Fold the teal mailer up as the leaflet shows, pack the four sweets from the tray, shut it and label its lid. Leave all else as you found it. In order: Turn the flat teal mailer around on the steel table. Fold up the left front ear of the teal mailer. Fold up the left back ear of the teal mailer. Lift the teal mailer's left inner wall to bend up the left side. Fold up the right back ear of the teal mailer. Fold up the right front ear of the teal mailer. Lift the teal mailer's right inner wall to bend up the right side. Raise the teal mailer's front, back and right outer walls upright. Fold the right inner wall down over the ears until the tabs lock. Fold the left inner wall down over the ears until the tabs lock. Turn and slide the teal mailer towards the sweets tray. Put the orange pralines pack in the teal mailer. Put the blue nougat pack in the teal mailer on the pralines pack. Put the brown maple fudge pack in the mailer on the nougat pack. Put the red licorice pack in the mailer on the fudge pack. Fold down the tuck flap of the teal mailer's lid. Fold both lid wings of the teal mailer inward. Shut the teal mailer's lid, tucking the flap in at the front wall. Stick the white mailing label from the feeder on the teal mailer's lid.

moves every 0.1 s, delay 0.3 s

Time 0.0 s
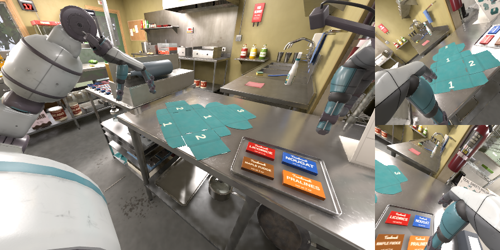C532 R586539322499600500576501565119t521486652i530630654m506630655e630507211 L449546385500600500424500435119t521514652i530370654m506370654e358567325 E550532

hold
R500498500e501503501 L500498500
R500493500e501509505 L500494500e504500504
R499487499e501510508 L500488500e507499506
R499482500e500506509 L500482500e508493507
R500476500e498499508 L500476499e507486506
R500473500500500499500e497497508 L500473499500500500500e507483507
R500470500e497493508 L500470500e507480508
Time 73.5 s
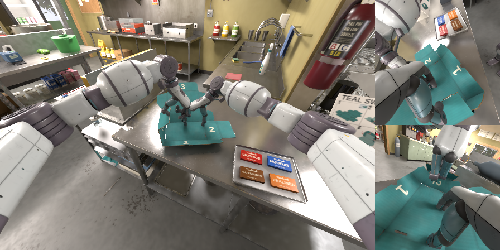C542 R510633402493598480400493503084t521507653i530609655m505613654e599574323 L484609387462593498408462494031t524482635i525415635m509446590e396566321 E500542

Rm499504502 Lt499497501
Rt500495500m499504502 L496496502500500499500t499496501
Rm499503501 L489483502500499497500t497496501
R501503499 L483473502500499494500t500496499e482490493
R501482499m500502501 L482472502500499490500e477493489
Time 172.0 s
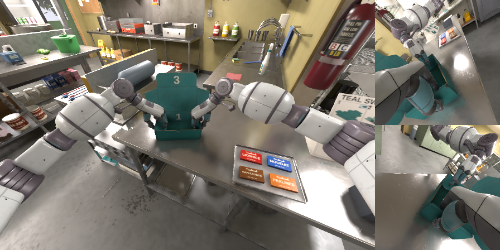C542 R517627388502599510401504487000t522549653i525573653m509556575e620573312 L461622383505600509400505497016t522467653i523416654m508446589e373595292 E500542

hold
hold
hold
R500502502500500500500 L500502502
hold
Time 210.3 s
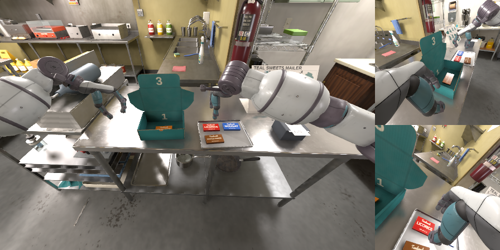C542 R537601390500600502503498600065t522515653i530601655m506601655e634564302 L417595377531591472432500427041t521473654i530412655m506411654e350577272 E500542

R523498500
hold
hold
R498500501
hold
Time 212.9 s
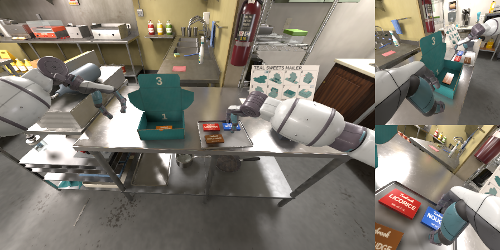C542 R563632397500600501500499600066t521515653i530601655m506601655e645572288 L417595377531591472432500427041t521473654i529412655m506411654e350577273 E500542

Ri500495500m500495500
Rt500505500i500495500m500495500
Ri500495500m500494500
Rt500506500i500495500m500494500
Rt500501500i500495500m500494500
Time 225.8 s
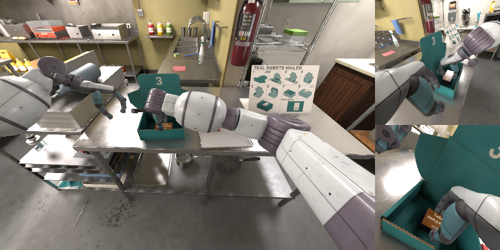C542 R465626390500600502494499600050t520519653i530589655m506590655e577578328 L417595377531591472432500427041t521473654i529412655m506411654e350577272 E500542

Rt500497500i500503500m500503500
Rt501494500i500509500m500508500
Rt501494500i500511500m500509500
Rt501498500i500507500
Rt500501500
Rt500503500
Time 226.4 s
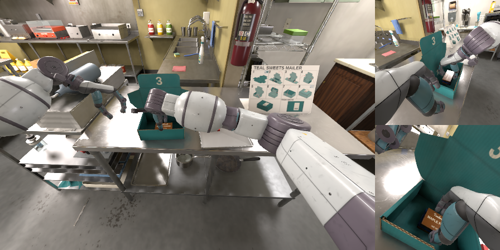C542 R465626390500600502494498600063t521513654i530596655m506596655e577578328 L417595377531591472432500427041t521473654i530412655m506411654e350577272 E500542

Ri500500499
hold
R500497500
R500479500
R501460499e502480505
R506450495e507474505
R515455492e514478503
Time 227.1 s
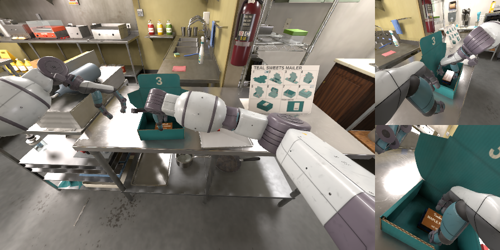C542 R465626390500600502494499600066t521514654i530601654m506601655e577578328 L417595377531591472432500427041t521473654i529412655m506411654e350577272 E500542

R530470492e528487497
R544485495e539494491
R552493497499501500500e546497486
R554496497499502500500e546498484
R553497497e546498482
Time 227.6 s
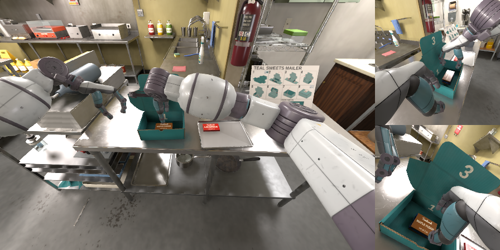C542 R471605388500600502494498600066t521515654i530601654m506601655e583569329 L417595377531591472432500427041t521473654i529412655m506411654e350578273 E500542

R552496497e545497480
R552496497500501500500e543496478
R552496497e542495476
R552496497499501500500e541495475
R553496497499501500500e539495474
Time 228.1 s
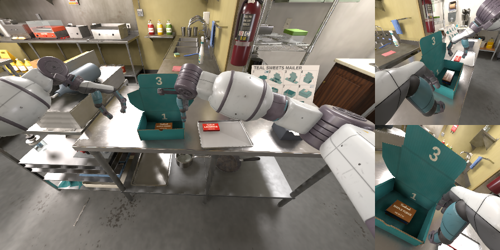C542 R498602387500600502496498600066t521515654i530601654m506601655e607567320 L417595377531591472432500427041t521473654i530412655m506411654e350577272 E500542

R552496497e538495472
R549496497500501499500e534494473
R531497498e521495482
hold
R500500501
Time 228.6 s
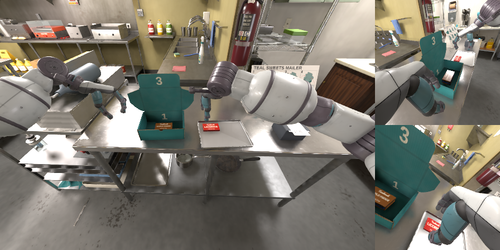C542 R525600385500600502497498600066t521515654i530601654m506601655e629565307 L417595377531591472432500427041t521473654i530412655m506411654e350577272 E500542

hold
hold
hold
R500519508
R499539517500499501500
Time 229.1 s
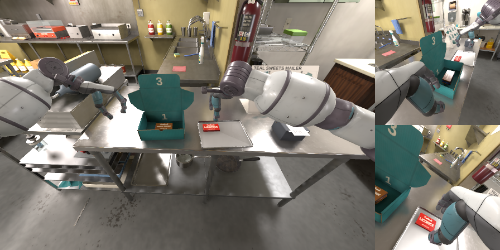C542 R533600385501600502498498600066t521515654i530601654m506601655e635564302 L417596377531591472432500427041t521473654i529412655m506411654e350578272 E500542

R499551522e494521500
R499549522500499501500e494519500
R499547515e494519499
R500542508e495518497
R500534503e498515496
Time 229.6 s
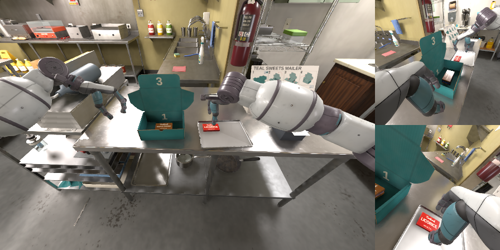C542 R533612391500600501497499600066t521515654i530601654m506601655e632570303 L417595377531591472432500427041t521473654i529412655m506411654e350578272 E500542

R500525501
R500515500
hold
hold
hold
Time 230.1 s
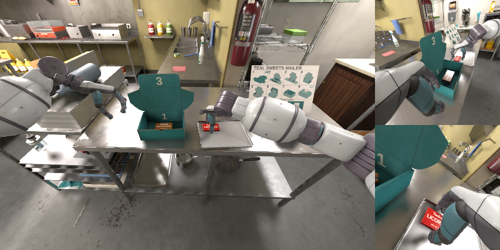C542 R533632395500600501497499600066t521515654i530601654m506601655e630578302 L417595377531591472432500427041t521473654i529412655m506411654e350577272 E500542

R500503500t500502500i500498500m500498500
R500502500t500505500i500495500m500495500
Rm500495500
Ri500495500m500495500
Rt500505500i500495500m500495500
Ri500495500m500495500
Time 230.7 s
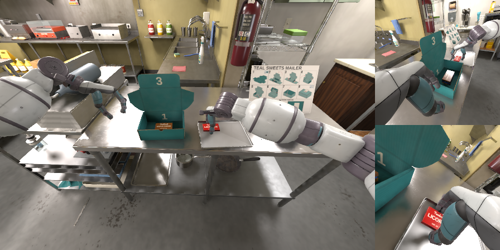C542 R533632395499600500497500600064t521515653i530599654m506599655e630578302 L417595377531591472432500427041t521473654i529412655m506411654e350577273 E500542

Rt500505500i500496500m500495500
Rt500505500i500496500m500495500
Rt500501500i500496500m500499500
Rt501503500i501500500m500499500
Rt501507499i500498500m500498499
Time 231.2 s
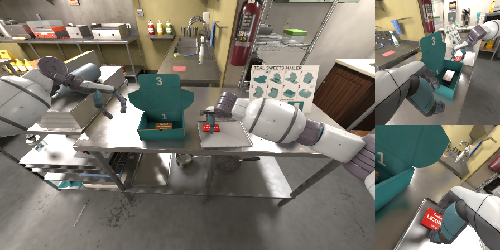C542 R533632395499600501497499600054t521517653i530592654m506591655e630578302 L417595377531591472432500427041t521473654i530412655m506411654e350577273 E500542

R499498500t501511499i500496499m500497499
R498479500t501512499i500494499m500496499
R496457500t501512499i500493499m500495499e501481506
R489444500m500494499e497476512
R481447497500499500500e490478516
R472453493e484483519
R466458490e480484520
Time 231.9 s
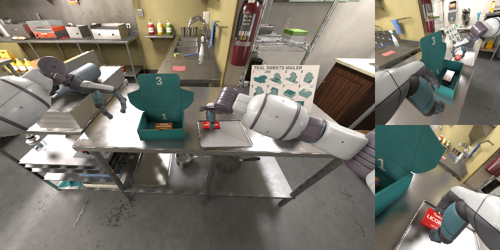C542 R532624395499600501497499600050t521520653i530590654m506590655e630574302 L417595377531591472432500427041t521473654i530412655m506411654e350577272 E500542

R458476484e474492521
R451490483499499499500e468499522
R446502488e461504524
R444504496e457504525
R443505500e454504524
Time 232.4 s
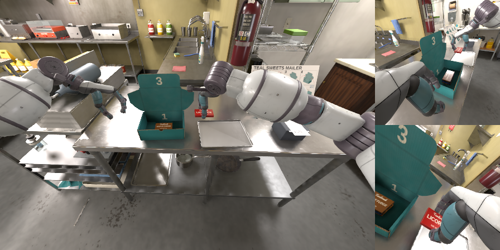C542 R517601390499600502496498600050t522519653i530590655m506589655e622566312 L417595377531591472432500427041t521473654i529412655m506411654e350577272 E500542

R443504502501499500500e452503522
R443504502e452502519
R444506502t499512499e451503516
R448512504e453506513
R455521506e460510508
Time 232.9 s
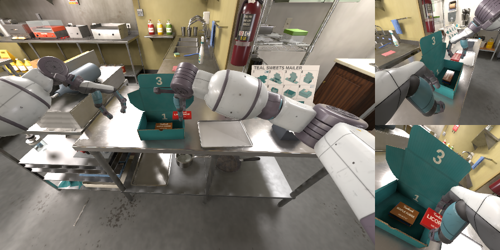C542 R489603387500600501494499600050t522519653i530590655m506589655e599568324 L417595377531591472432500427041t521473654i529412655m506411654e350577272 E500542

R473533507e476515502
R491537506e492518497
R501536503e502518495
R503527501e504514495
R502513501
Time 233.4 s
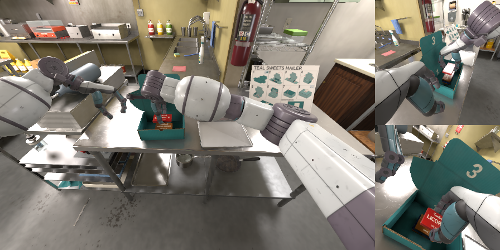C542 R465611389500600501494499600050t521519654i530589655m506590655e577571330 L417595377531591472432500427041t521473654i530412655m506411654e350577272 E500542

hold
hold
hold
R500501500t501509499i500495499m500496499 L496498504497495495500t500497500i500502500m500501500
Rt500503500i500498500m500499500 L492495508494490490500m500500501
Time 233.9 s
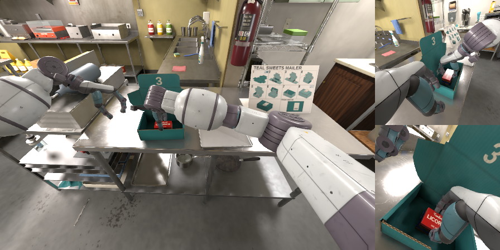C542 R465623390500600501494499600050t521519654i530589655m506590655e577577328 L417595377531591472432500427041t521473654i530412655m506411654e350577272 E500542

Rt500499500i500501500m500501500 L490494509493488488500t500493499i500505499m500502500
R499496500 L490494509494488488500t500499500i500501500m500503500
R500478499i500501500m500501500 L491495509494488489500
R500458498t500499500i500501500m500501500e501480506 L492494510494487489500
R499447495t500497500i500503500m500503500e500473507 L494494510494487488500t500501500
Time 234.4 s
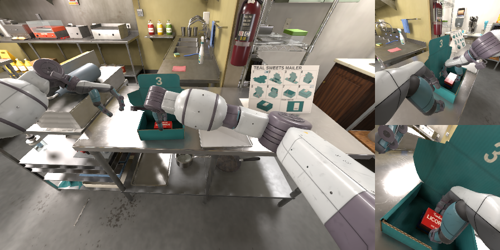C542 R465623390500600501494499600052t521518654i530590655m506590655e577577328 L414593380544585470441502420036t522469653i529414655m506411655e350579271 E500542

R496447492501500500500t500495500i500508500m500509500e497473507 L494496509494488488500
R493448493i500509500m500509500e493474507 L494496510494488488500
R490448496502500500500t501498500m500506499e489473508 L495496511494488489500
R488448499502500500500t501501500e487472507 L496495513495487489500
R488448499502500500500e485471507 L498494515496487488500
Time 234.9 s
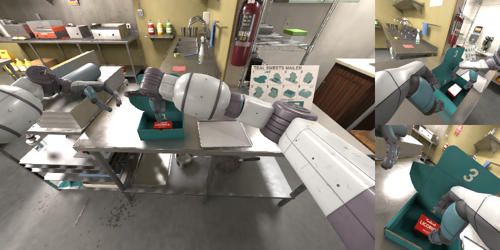C542 R464604389499600502494497600059t521515654i530594655m506595655e577568331 L412589385566570474460503408035t521469653i529414655m506414654e349581268 E500542

R488448499503500500500e485471506 L500493518497486488500
R488449500e484471505 L502493521498486488500
R487448507502500500500e482469504 L505491523499486488500
R487452514e480470503 L508493524499486488500
R486461526501500500500e476474503 L510494525499486488500
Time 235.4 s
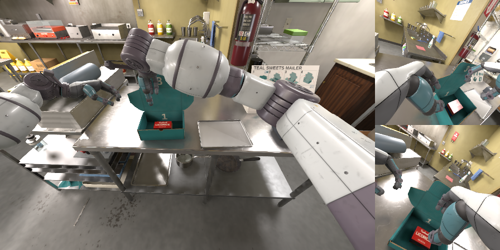C542 R458577387499600506494494600066t521514654i530601655m506601654e570553334 L411586393584552485483501402035t521470653i529414655m506414654e349584265 E500542

R487470537e475478502 L511494525499487489500
R489485546e476485501 L508497516500491493500
R491494547
R496501532
hold
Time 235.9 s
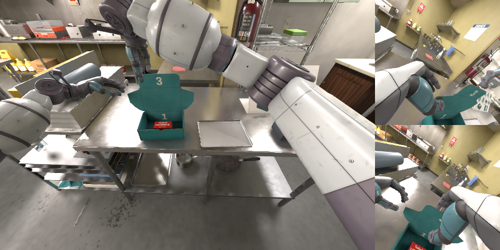C542 R451554398499600508494492600066t521515654i530601655m506601654e559539336 L415581406594533506506499400035t521470653i529414655m506414654e351589267 E500542

R500500501
hold
hold
hold
R499502501 L499501502
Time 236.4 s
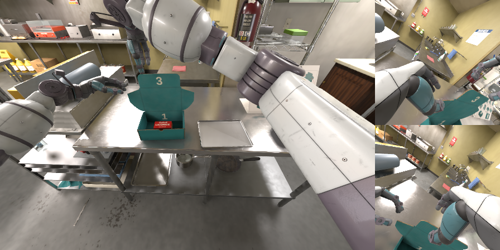C542 R449553410499600508494492599066t522515654i530601655m506601654e552536336 L416580408595531509510500401035t521470653i529414655m506414654e352589266 E500542

hold
R499501500
hold
hold
hold
